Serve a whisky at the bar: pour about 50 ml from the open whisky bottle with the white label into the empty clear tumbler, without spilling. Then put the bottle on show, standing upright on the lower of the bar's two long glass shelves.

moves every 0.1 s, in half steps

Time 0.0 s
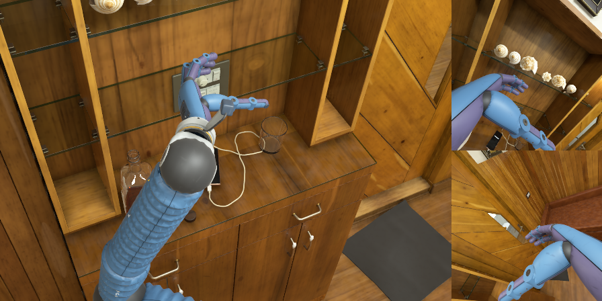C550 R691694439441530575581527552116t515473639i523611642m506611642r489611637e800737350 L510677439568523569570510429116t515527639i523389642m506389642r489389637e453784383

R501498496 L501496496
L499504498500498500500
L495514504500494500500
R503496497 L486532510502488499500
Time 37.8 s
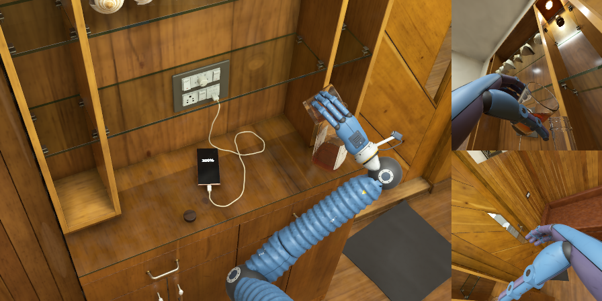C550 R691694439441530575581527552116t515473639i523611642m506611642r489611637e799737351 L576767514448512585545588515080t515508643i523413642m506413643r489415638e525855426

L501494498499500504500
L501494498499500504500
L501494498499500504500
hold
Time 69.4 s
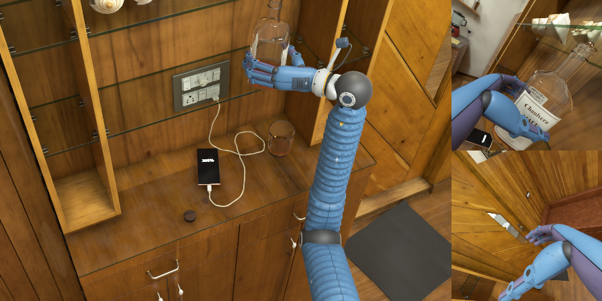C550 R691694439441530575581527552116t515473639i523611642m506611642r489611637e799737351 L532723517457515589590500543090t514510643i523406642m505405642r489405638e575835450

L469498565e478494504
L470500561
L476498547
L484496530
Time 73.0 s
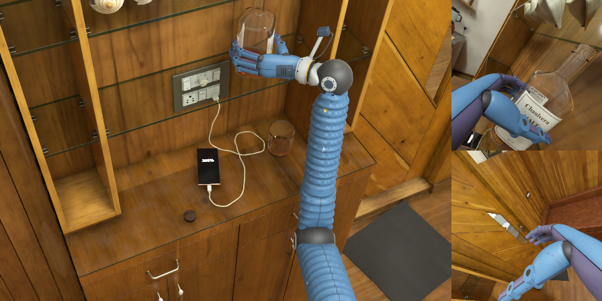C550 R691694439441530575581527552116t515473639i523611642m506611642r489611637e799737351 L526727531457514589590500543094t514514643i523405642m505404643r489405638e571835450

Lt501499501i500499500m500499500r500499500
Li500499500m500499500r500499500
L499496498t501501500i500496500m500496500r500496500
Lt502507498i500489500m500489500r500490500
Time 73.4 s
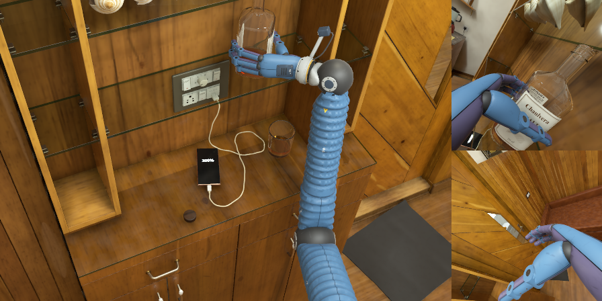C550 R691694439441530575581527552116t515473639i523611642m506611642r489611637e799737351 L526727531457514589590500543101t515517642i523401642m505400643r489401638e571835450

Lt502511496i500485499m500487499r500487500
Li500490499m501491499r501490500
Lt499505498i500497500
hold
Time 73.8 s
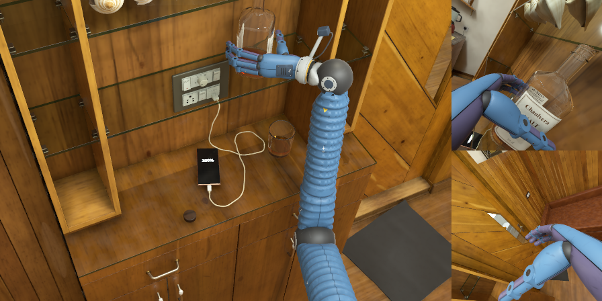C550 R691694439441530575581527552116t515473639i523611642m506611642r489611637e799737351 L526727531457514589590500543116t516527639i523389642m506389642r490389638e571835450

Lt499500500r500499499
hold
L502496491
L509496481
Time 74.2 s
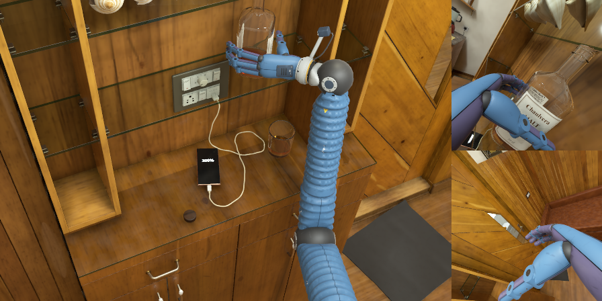C550 R691694439441530575581527552116t515473639i523611642m506611642r489611637e799737351 L526727531457514589590500543116t515527639i523389642m506389642r490388637e572835450

L519494463
L528490446
L534488430
L541488417e519514492
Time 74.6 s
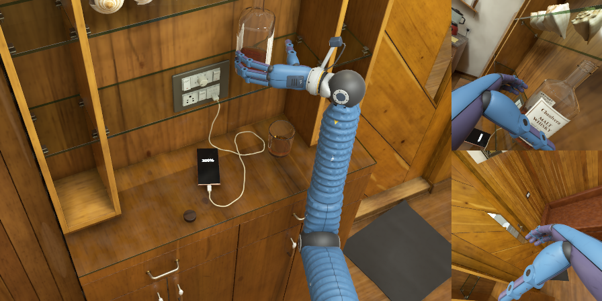C550 R691694439441530575581527552116t515473639i523611642m506611642r489611637e799737351 L532726519458514589590500543116t515527639i523389642m506389642r490388637e575837449

L539488414e517512493
L535488419e517510495
L530490433e517506495
L521492452
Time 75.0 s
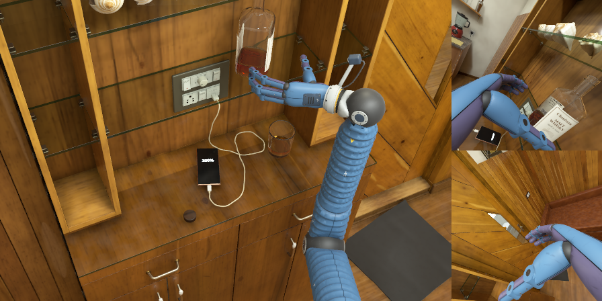C550 R691694439441530575581527552116t515473639i523611642m506611642r489611637e799737351 L540724503458514589590500543116t515527639i523389642m506389642r490388637e578839448

L512494469
L504496486
hold
hold
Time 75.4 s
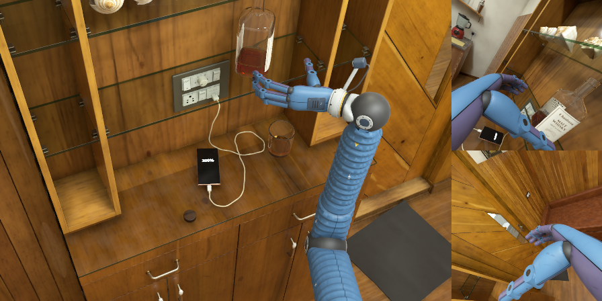C550 R692694439441530575581527552116t515473639i523611642m506611642r489611637e799737351 L541724501457514589590500543116t515527639i523389642m506389642r490388637e579838448

hold
hold
hold
L497498497
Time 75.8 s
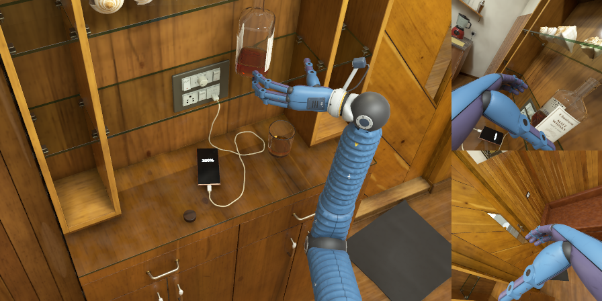C550 R691694439441530575581527552116t515473639i523611642m506611642r489611637e799737351 L541724501457514589590500543116t515527639i523389642m506389642r490388637e579838448

L495498497
hold
hold
hold
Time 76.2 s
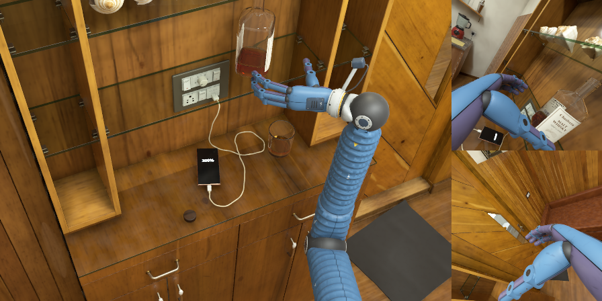C550 R691694439441530575581527552116t515473639i523611642m506611642r489611637e799737351 L540724501457514589590500543116t515527639i523389642m506389642r490388637e579839448

hold
hold
hold
hold
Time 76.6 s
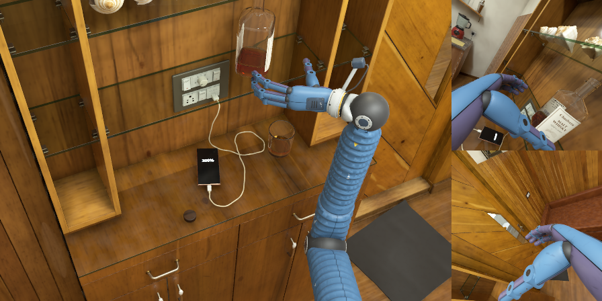C550 R691694439441530575581527552116t515473639i523611642m506611642r489611637e799737351 L540724501457514589590500543116t515527639i523389642m506389642r490388637e579839448

hold
hold
hold
hold
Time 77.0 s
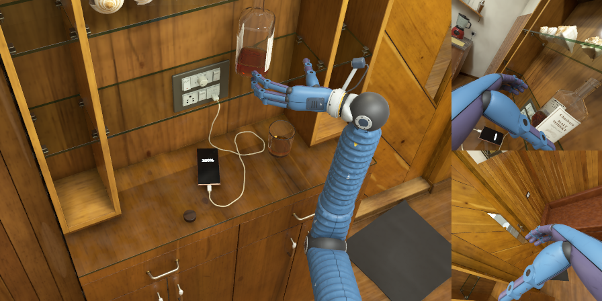C550 R691694439441530575581527552116t515473639i523611642m506611642r489611637e799737351 L540724501457514589590500543116t515527639i523389642m506389642r490388637e579839448

hold
hold
hold
hold
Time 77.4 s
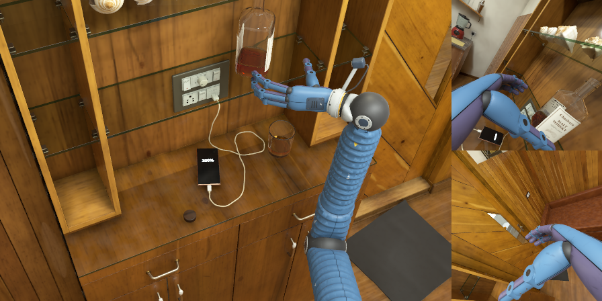C550 R691694439441530575581527552116t515473639i523611642m506611642r489611637e799737351 L540724501457514589590500543116t515527639i523389642m506389642r490388637e579839448

done
